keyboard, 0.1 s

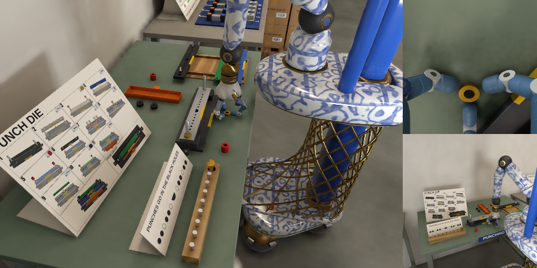R 96 711 914, 0 100 0, -98 0 20, 33, tips 0 -25 132, 21 13 132, -21 12 132. Base. Camera 1530, 0 66 75, 100 0 0

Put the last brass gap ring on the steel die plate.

> x7 thumb 0 2 0 index -2 -1 0 middle 2 -1 0
